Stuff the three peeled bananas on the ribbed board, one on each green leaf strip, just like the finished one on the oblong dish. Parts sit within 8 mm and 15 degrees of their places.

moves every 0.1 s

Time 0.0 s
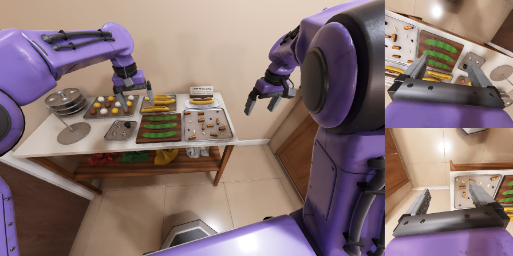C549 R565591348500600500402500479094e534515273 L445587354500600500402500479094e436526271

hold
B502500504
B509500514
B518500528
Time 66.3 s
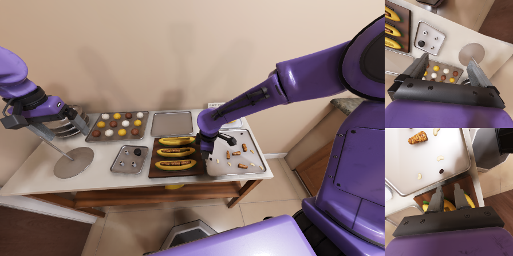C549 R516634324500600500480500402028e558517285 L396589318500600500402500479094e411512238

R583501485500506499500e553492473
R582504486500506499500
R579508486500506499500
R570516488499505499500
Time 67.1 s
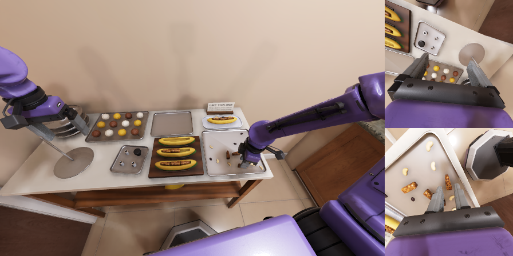C549 R556641316499600500470500405028e580517276 L396588318500600500402500479094e411512238

hold
hold
hold
hold
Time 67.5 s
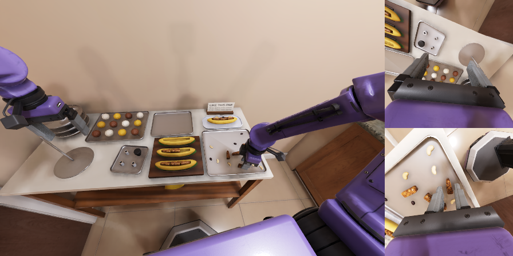C549 R557643316500600500470500405028e579517278 L396589318500600500402500479094e411512238

R499505501
R499509501501499500500
R499512501
R500511500
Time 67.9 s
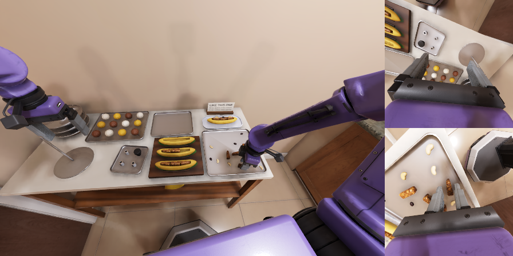C549 R557646317500600501471501404028e578518280 L396589318500600500402500479094e411512238

R500508500
hold
hold
hold
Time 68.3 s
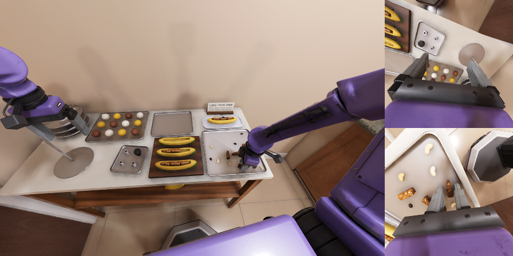C549 R557647317500600501471501404028e577518282 L396589318500600500402500479094e411512238

R500500500500500500484
hold
hold
hold
hold
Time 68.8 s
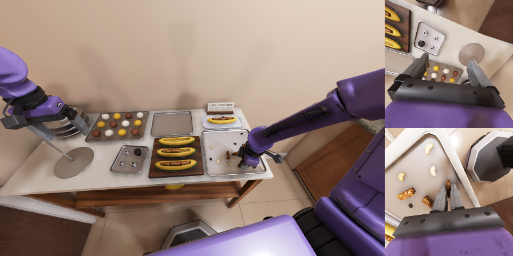C549 R557647317500600501471501404013e577518282 L396589318500600500402500479094e411512238

hold
R500491500
R498481500
R492471502500499500500
R485467503500497500500
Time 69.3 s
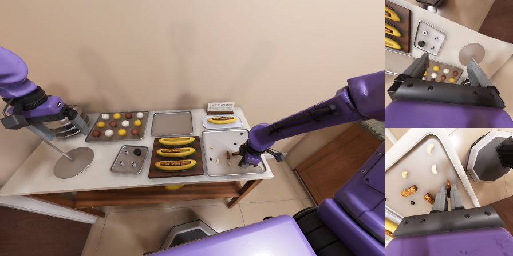C549 R557643317500600501471501404013e579517277 L396589318500600500402500479094e411512238

R480465504499496500500e485486477
R465468509499493500500e466484485
R446473514499490500500e456488498
R426481518500486500500
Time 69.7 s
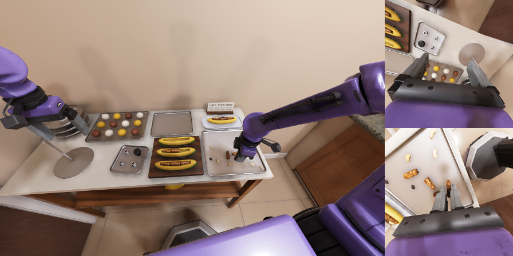C549 R547632320500600500477501403013e571512272 L396588318500600500402500479094e411512238

R415490519500484501500
R411496520500483501500
R410499520499483501500
R410500521499483501500
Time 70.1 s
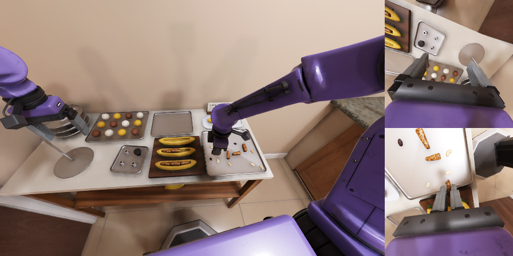C549 R521630326501600500494500400013e557514280 L396588318500600500402500479094e411512238

R411500520499484501500
R421500518500486502500
R435500515500488502500
R456502510
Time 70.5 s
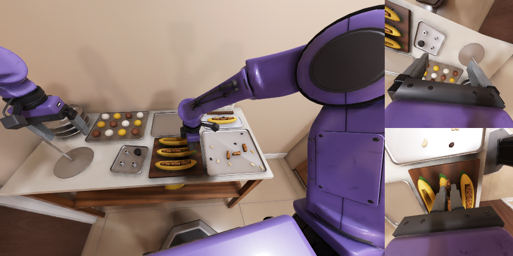C549 R496630332501600499511499401013e544521289 L396589318500600500402500479094e412512238

R475504506500495501500
R489505503
hold
hold
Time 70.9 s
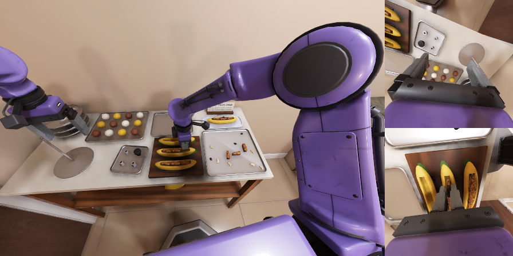C549 R489631334500600499515499401013e540524292 L396588318500600500402500479094e411512238

hold
R500508500501500500500
R500515500
R500521500
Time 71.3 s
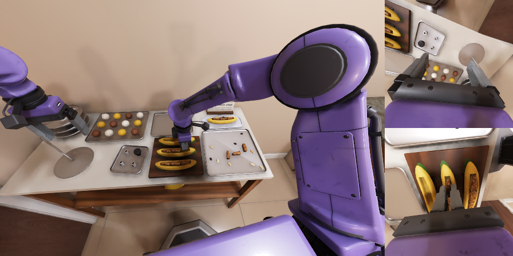C549 R489633334500600500515500401013e539524292 L396588318500600500402500479094e411512238

R500520500501500500500
R500514500
R500508500501500500515
hold
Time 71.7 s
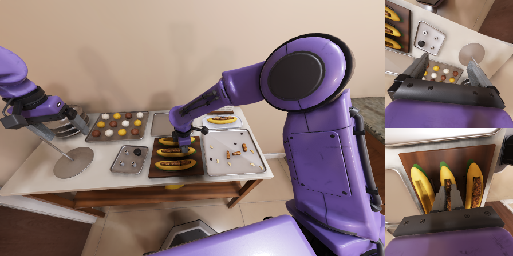C549 R489638334500600500515500401027e537526294 L396588318500600500402500479094e411512238

hold
hold
hold
hold
R500495500
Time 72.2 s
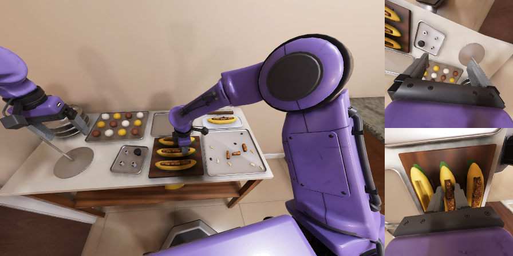C549 R489638334500600501515501401028e537526294 L396588318500600500402500479094e411512238

R501491500
R505490500500503500500
R513494501500508500500
R530498503499519500500
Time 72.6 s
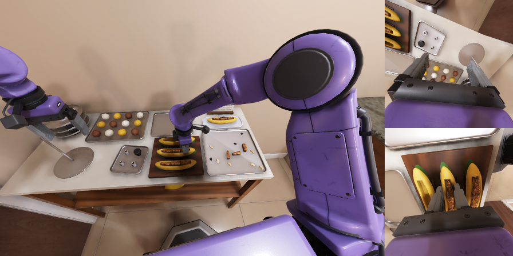C549 R490636334500600501513501401028e538525293 L396588318500600500402500479094e411512238

R547499506499530500500
R566500508499542500500
R578500510500550500500
R585500510500555500500
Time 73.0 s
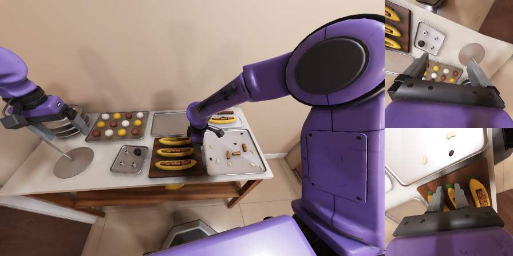C549 R508636336500600500474500403028e545521290 L396588318500600500402500479094e411512238

R588500510499557500500
R588500510499558500500
R589501511499558500500
R589501511500558499500
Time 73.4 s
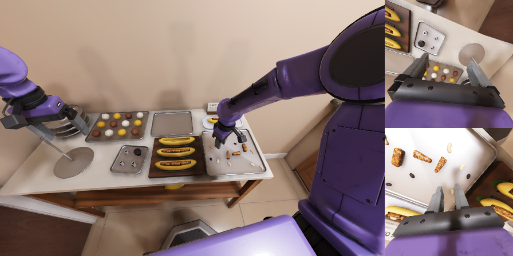C549 R535636339499600500423499437028e553518286 L396588318500600500402500479094e411512238

R587503510499556499500
R577509509500550499500
R564517508500541499500
R543521506500528499500
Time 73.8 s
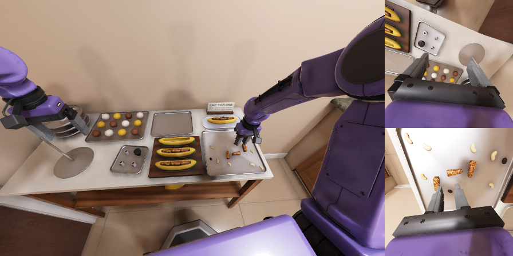C549 R560638342499600500401499488028e559519288 L396588318500600500402500479094e411512238

R526520503500517499500
hold
R504506500
hold
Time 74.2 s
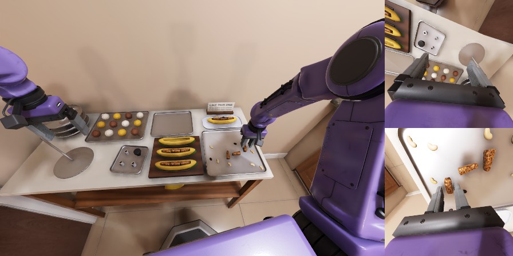C549 R567643342499600500400499503028e560521291 L396588318500600500402500479094e411512238

hold
hold
R500505501500499500500
R500509501500498500500
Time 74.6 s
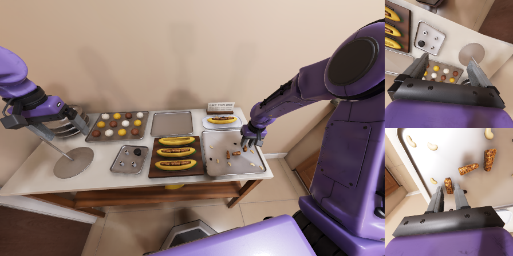C549 R567644343500600500400500503028e560522292 L396588318500600500402500479094e411512238

R500512500
R500511500
R500508500
hold
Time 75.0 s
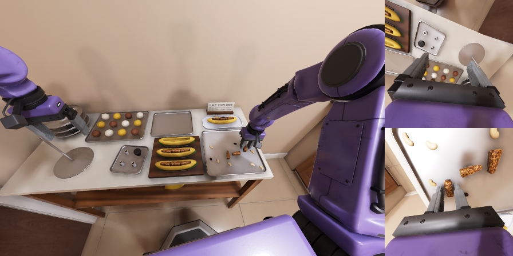C549 R567647343500600500400500502028e561523294 L396588318500600500402500479094e411512238

hold
hold
R500500500500500499485
hold
hold
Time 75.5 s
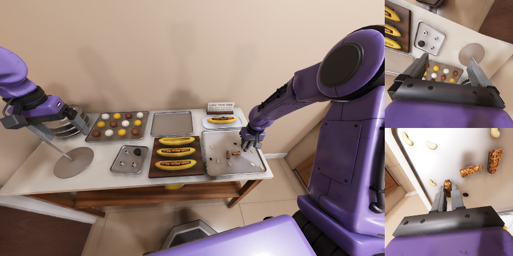C549 R567647343500600500400500502015e560524294 L396588318500600500402500479094e411512238

R500500500500500500500
hold
hold
hold
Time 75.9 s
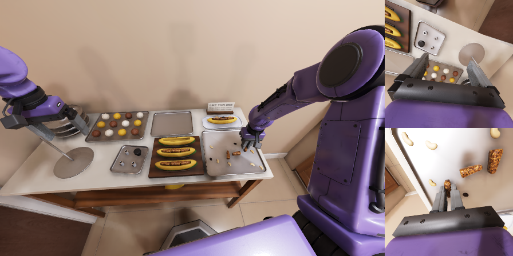C549 R567647343500600500400500502014e560524294 L396588318500600500402500479094e411512238

Re511500499
Re524501498
Re535502497
Re540504496
